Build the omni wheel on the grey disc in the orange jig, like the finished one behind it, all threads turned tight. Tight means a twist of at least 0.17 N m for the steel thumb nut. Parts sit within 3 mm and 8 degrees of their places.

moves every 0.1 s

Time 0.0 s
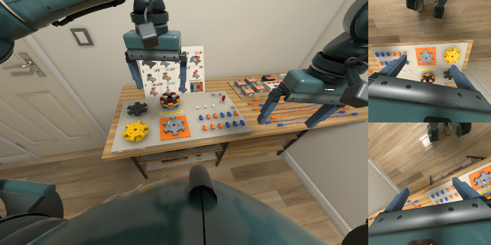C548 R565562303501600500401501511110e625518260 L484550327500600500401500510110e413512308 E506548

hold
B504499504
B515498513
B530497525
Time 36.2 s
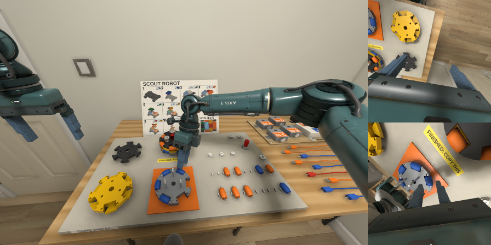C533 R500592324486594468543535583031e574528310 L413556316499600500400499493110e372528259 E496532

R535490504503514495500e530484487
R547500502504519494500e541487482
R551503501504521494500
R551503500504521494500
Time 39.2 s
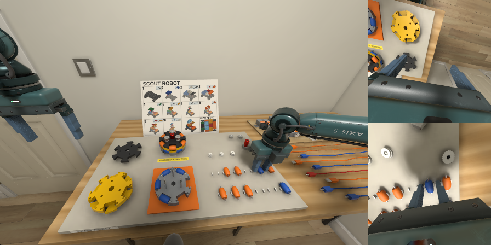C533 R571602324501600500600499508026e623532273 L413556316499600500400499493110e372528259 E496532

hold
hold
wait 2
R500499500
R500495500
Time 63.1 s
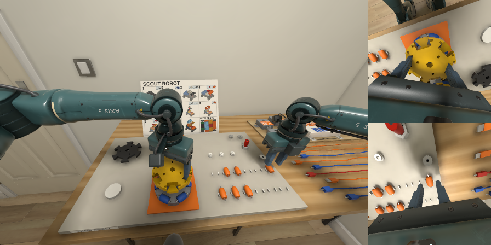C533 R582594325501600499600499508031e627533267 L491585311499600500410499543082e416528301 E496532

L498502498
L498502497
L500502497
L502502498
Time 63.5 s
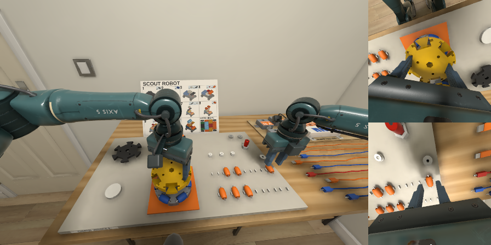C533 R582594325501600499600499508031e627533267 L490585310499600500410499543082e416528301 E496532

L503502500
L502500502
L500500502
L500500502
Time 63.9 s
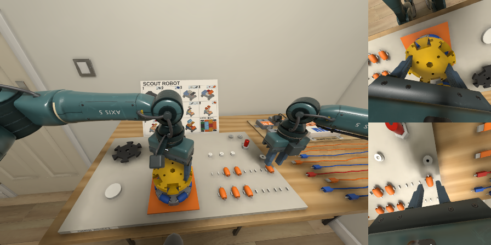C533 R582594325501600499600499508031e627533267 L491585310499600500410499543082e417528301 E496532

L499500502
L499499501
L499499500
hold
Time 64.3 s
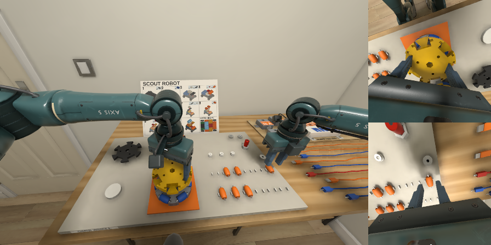C533 R582594325501600499600499508031e627533267 L491585310499600500410500543082e416528301 E496532

hold
L500502500
L500503500
L500503500
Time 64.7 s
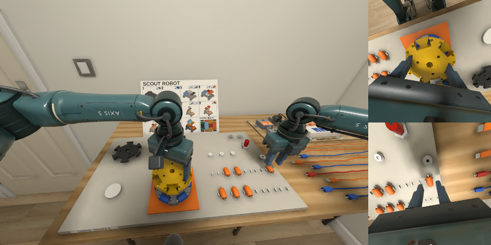C533 R582594325501600499600499508031e627533267 L491586310499600500410499543082e416528301 E496532

hold
hold
hold
L500504500
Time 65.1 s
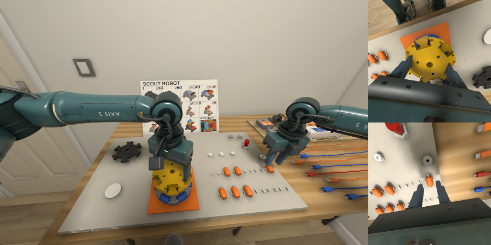C533 R582594325501600499600499508031e627533267 L491586310499600500410499543082e416528301 E496532

L500509500
L500514501
L500516501
L500516501
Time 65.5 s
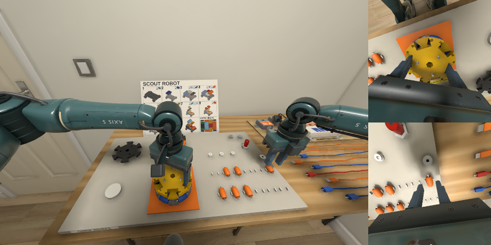C533 R582594325501600499600499508031e627533267 L491593310499600500410499543082e416531302 E496532

L500514500e501503501
L500509500
L500505501
hold
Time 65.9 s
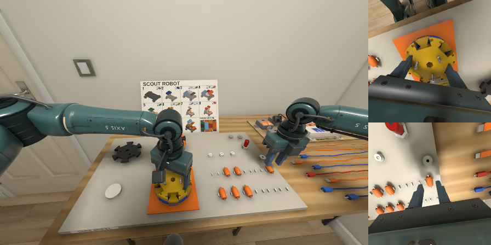C533 R582595325501600499600499508031e627533267 L491597310499600500410499543082e416533302 E496532

hold
L500500501
hold
R500501500 L500500501500500500510
R500505500 L500500501500500500508
R500510500
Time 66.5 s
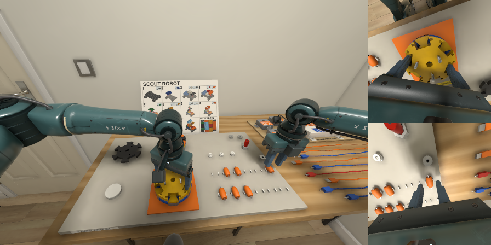C533 R582596325501600499600499508031e627534267 L491597310499600500410499543092e416533302 E496532

R500514500
R500515500 L500500499
R500512500
R500508500 L500499500
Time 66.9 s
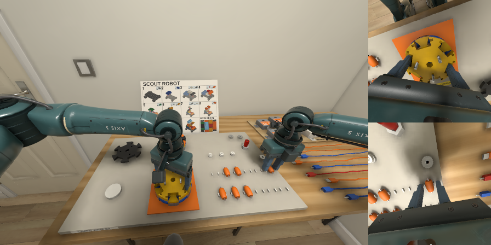C533 R582602325501600499600499508031e627535267 L491597310499600500410499543090e416533302 E496532

L500494500
R500501500500500500478 L500488500
L500478500
L497470500
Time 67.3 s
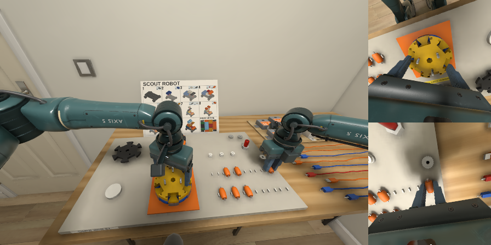C533 R581602325501600499600499508019e627535267 L491589310500600500410500543090e416531301 E496532

R501500500 L484469500500497500500
L469475501500494500500
L458484501500492500500
R500499500 L452491501500491500500e459497475
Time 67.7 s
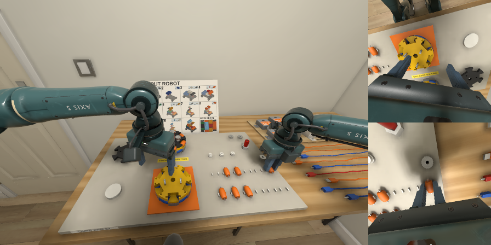C533 R582602325501600499600499508018e627535267 L476580311500600500406500534090e405526295 E496532

R500494500 L450494500500491501500
R498487500 L451494500500491501500
R488481499500502499500 L451494501500490500500
R475477498500504497500e490483515 L450494501500490500500
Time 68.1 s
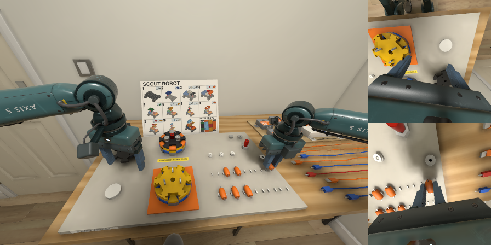C533 R578596325502600499600498505018e626534268 L454577311500600500402500520090e387528282 E496532

R459482497499506496500e481478528 L450495501500491500500
R448489496499507495500e473477537 L450495501500491500500
R443493495499508495500e463476542 L451494501499490501500
R442492495499508495500e458476541 L451494501499490501500
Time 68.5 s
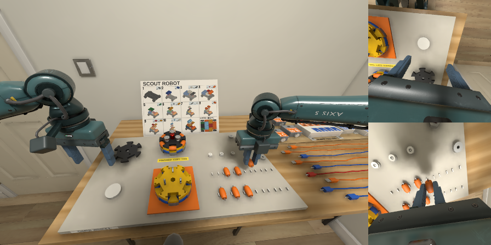C533 R556590323510599498599490494018e615523283 L433575312500600500400500506090e375531267 E496532

R442492494499508495500e452479539 L453495501500491500500
R442492494499508495500e447482536 L457495501500492500500
R442492494499509495500e443485532 L467496500500494501500
R442492495499509495500e441487527 L478497500500495501500
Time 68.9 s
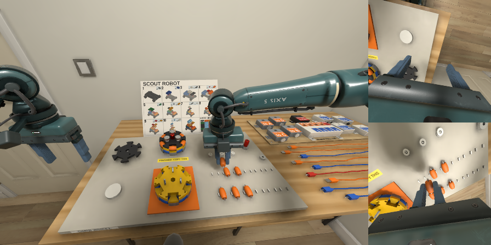C533 R531587321519598494596481482018e592515299 L416573312499600500400499495090e369534256 E496532

R442493495499508495500e439490522 L486498501
R442493495499508495500e438493516 L492499501500499500500
R443492494499508495500 L497500500
R443492494499508494500
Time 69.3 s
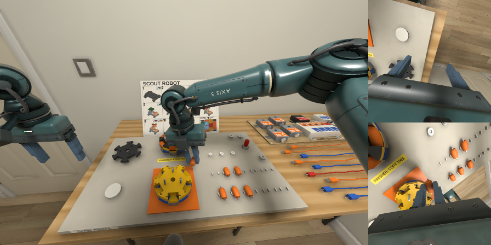C533 R509583320525596491592473472018e565511306 L413572312499600499400499493090e369534254 E496532

R443492494499508494500
R444494494499508495500
R450501495499507496500 L500500500
R459509495499506496500
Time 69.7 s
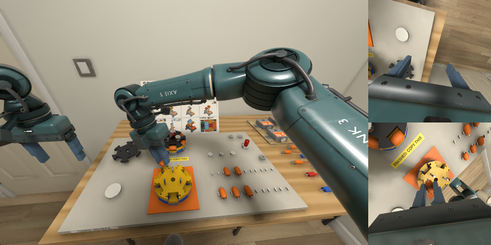C533 R482582317533593485585464461018e538515306 L413572312499600500400499493090e369534254 E496532

R476515497
R492518499
R500515501
R501509500500501500500
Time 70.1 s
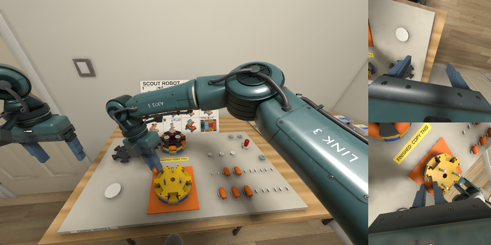C533 R478588317534593485584463459018e530520306 L413572312499600500400499493090e369534254 E496532

hold
R500501500
hold
R500500500
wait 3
R502503499
R505507499
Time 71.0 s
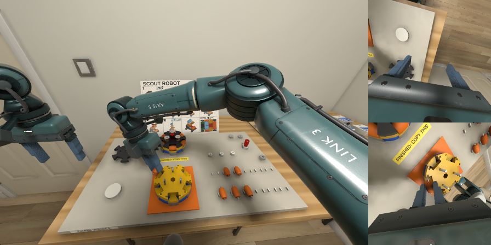C533 R479589317534593484583463459018e530520306 L413572312499600500400499493090e369534254 E496532

R505509499500499500500
R503509499
R502508499
R501506500
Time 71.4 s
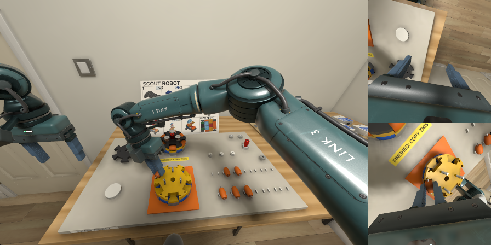C533 R480593316534593485584463459018e531521307 L413572312499600500400499493090e369534254 E496532

hold
hold
R500500500
hold
R500500500500500500510
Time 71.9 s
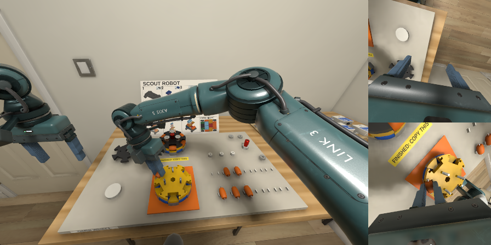C533 R480594316534593485584463459018e531522307 L413572312499600500400499493090e369534254 E496532

R500500500500500500505
R499499500
R498494501
R496487502
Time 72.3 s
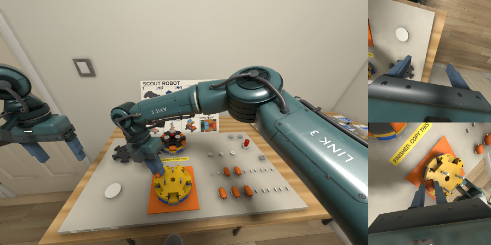C533 R480592316534593485584463459023e531522307 L413572312499600500400499493090e369534254 E496532

R494477503
R497471503501500500509
R515475504501496503500
R537484505501492506500
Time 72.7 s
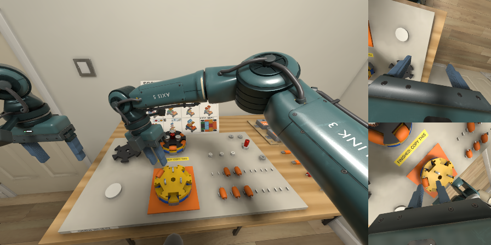C533 R484581318532594487586466463032e534516306 L413572312500600500400499493090e369534254 E496532

R552494506501490508500
R557502506501488508500
R559506505501488508500
R559506505501488508500e570499492
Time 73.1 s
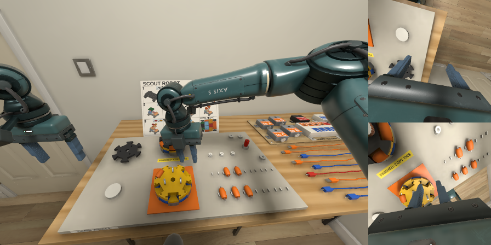C533 R508582320521598493595478478032e563512307 L413572312500600500400499493090e369534254 E496532

R560506505501488508500e569502485
R559506504502488508500
R559506504502489508500
R559506505501489507500
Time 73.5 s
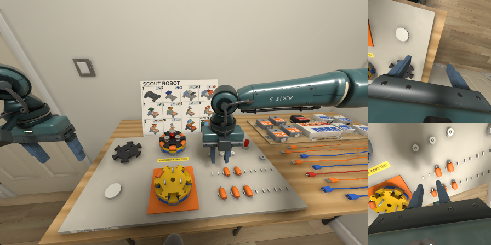C533 R534585321509600498600491495032e594515298 L413572312499600500400499493090e369534254 E496532

R555508505501489507500
R546511503501491506500
R529515502500494503500
R514518501500497501500
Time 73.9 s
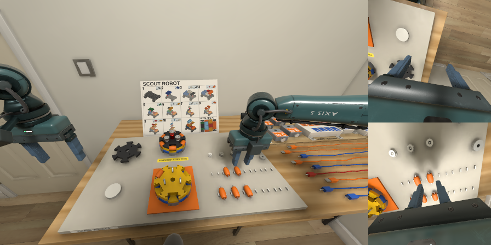C533 R550591322501600499600499507032e613525285 L413572312499600500400499493090e368534254 E496532

R504515501
R501509500
R500504500
hold
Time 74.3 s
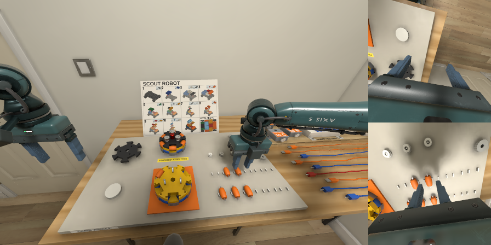C533 R551594322501600500600499508032e614527285 L413572312499600500400499493090e369534254 E496532

hold
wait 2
R499505501e498499502
R498510502500501500500e498500503
R499514502e497502504
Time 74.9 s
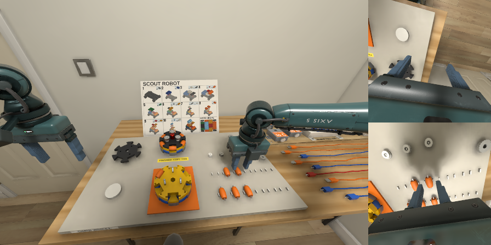C533 R551596323501600500600499507032e613527286 L413572312499600500400499493090e369534254 E496532

R500515501
R500512500
R500507500
R500503500
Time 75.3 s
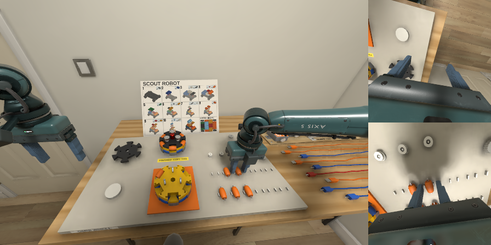C533 R551601323501600500600499507032e613528287 L413572312499600500400499493090e369534254 E496532

R500501500500500500478
hold
hold
hold
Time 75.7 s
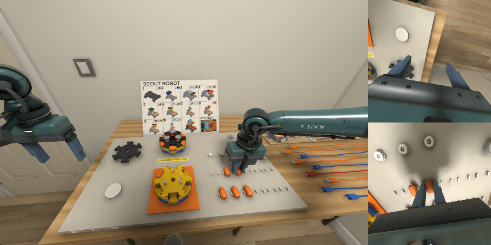C533 R551602323501600500600499507019e613528287 L413572312499600500400499493090e369534254 E496532

hold
hold
R500499500
R500494500
R500486500
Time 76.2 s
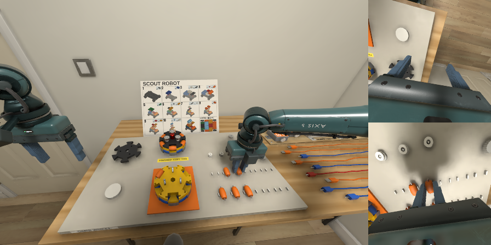C533 R551600323501600500600499507018e613528287 L413572312499600500400499493090e369534254 E496532

R499473499
R494463498500499499500
R478465493501495496500
R461473487502492493500e467473521
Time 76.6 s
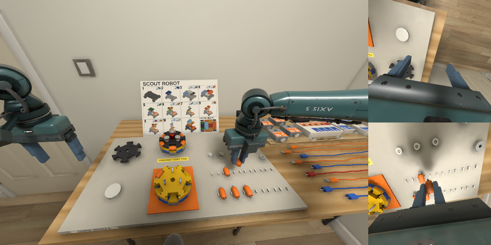C533 R544586321505600501599495511018e610522288 L413572312499600500400499493090e368534254 E496532

R449485484503490492500e453472528
R444495482503488492500e443477531
R444499482503488492500e437482528
R444499482503488492500e432485523
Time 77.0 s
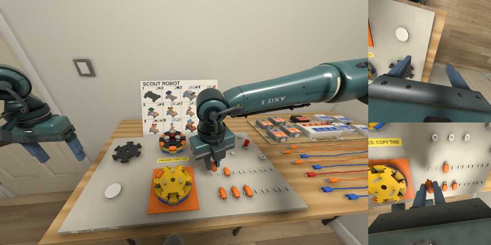C533 R520583314518598508594481527018e586511300 L413572312499600500400499493090e369534254 E496532

R443499482503488492500e429488516
R443499481503488491500
R444499482503489491500
R445499483503489492500
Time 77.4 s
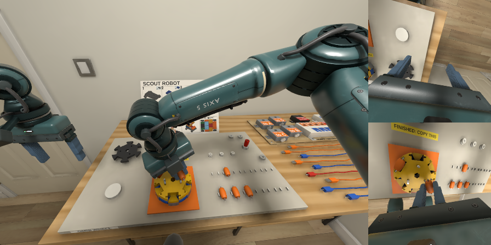C533 R496582307529594517584466542018e554507305 L413572312499600500400499493090e369534254 E496532

R448501483503489492500
R455505485502490493500
R472512491501493496500
R488517498501497499500
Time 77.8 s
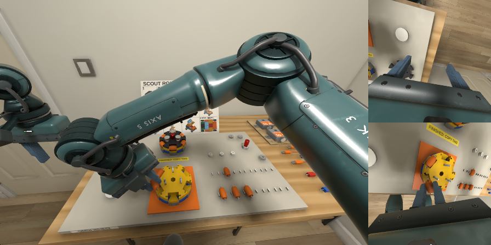C533 R480585302535591523575458551018e530510301 L413572312499600500400499493090e369534254 E496532

R497515501501499500500
R500509501
R501504500
hold
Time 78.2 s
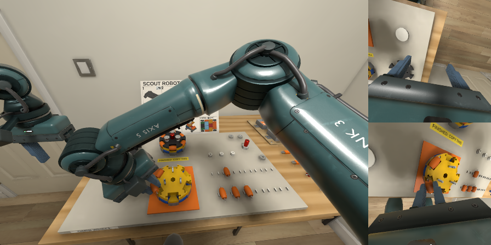C533 R479589302535590524575457551018e528512302 L413572312499600500400499493090e369534254 E496532

hold
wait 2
R502503502
R504507504
R505509505
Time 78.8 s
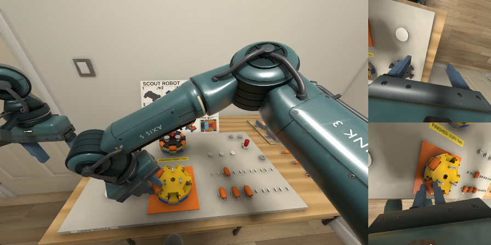C533 R480591303535591524575458551018e529513302 L413572312499600500400499493090e369534254 E496532

R504509504
R502508502
R500506500
hold
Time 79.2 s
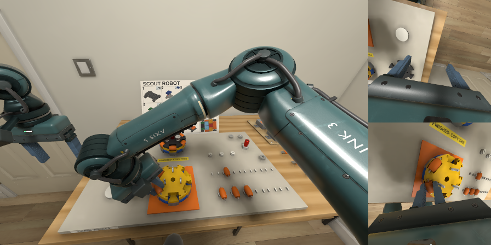C533 R481594304535590524575457551018e529514303 L413572312499600500400499493090e369534254 E496532

hold
hold
R500500500500500500510
R500500500500500500505
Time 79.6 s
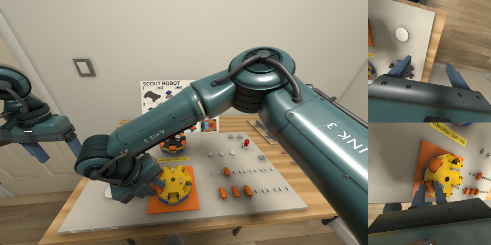C533 R481594304535591524575457551023e529514303 L413572312499600500400499493090e369534254 E496532

hold
hold
R499497500
R497492498
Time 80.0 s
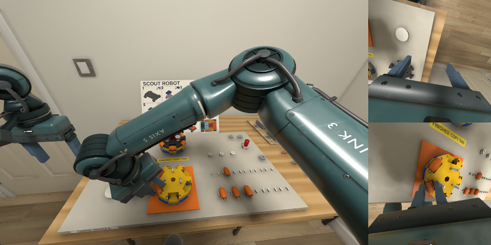C533 R481593304535590524575457551023e529514303 L413572312499600500400499493090e369534254 E496532

R495484496
R493475495
R505476496499502502508
R528486498498506505500
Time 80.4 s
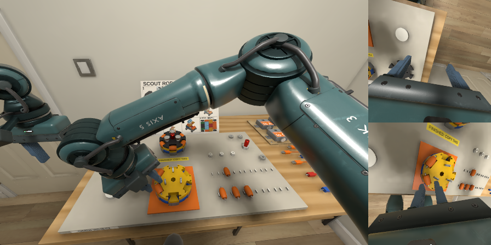C533 R482584302533592522577460549029e531510302 L413572312499600500400499493090e369534254 E496532

R547496501497510508500
R554504502497512509500
R556507503497511508500e568498504
R557508503496511508500e571502498
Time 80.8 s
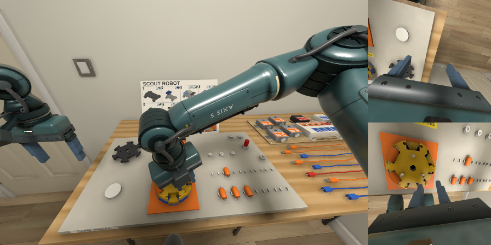C533 R506586302524596513589473537031e558508305 L413572312500600500400500493090e369534254 E496532

R557507503496512508500
R557507503497512508500
R556507504497511508500
R556507504497511508500
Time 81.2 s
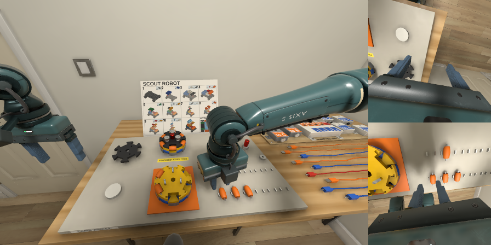C533 R530589303512599505597487522031e591513298 L413572312500600500400499493090e369534254 E496532

R554507503497511508500
R549506503497510507500e557523457
R539505503498508505500e542519462
R527506502499505503500e526515473
